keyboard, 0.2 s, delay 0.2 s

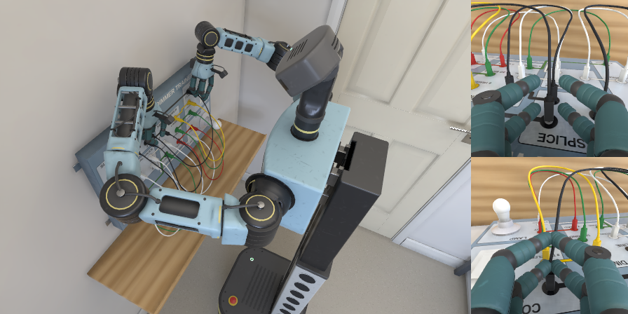R -99 627 886, -12 99 -9, -44 -14 -89, 0, tips 19 -3 131, 19 6 132, -19 8 131, -19 -4 131. L -230 624 656, 0 99 15, -42 14 -90, 19, tips 19 18 131, 19 -18 131, -19 -18 131, -19 18 131. Base. Camera 1016, 3 74 68, 100 -5 0

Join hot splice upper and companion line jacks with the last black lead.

R> z18 middle 0 1 -1 ring 0 0 -1
